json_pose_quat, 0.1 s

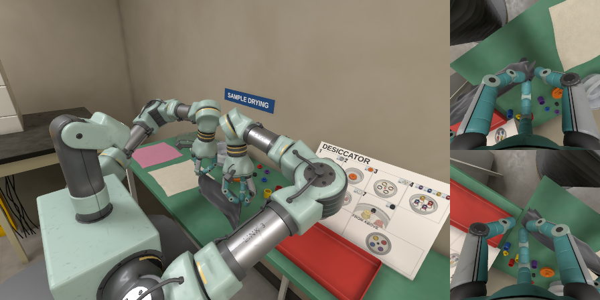R 396 -65 180, -1 -17 -98, 0 98 -17, 13, tips 0 -27 147, 11 4 143, -4 -1 142. L 395 140 180, 0 18 -98, 0 98 18, 14, tips 0 26 147, 9 -3 142, -8 -2 142. Base. Camera -9 -442 616, 60 67 -44, 76 -65 3
{"right": {"position": [0.396, -0.065, 0.180], "rotation": [0.003, 0.000, -0.996, 0.087], "gripper": 0.013, "thumb": [0.000, -0.027, 0.147], "index": [0.011, 0.004, 0.143], "middle": [-0.004, -0.001, 0.142]}, "left": {"position": [0.395, 0.140, 0.180], "rotation": [0.001, -0.001, 0.996, 0.088], "gripper": 0.014, "thumb": [0.000, 0.026, 0.147], "index": [0.009, -0.003, 0.142], "middle": [-0.008, -0.002, 0.142]}, "base": [0.000, 0.000, 0.000]}

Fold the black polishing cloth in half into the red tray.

{"right": {"gripper": 0.000, "index": [0.005, 0.003, 0.140], "middle": [0.004, -0.002, 0.138]}, "left": {"position": [0.396, 0.140, 0.179], "gripper": 0.000, "index": [0.002, -0.001, 0.139], "middle": [-0.001, -0.001, 0.139]}, "base": [0.000, -0.010, 0.000]}
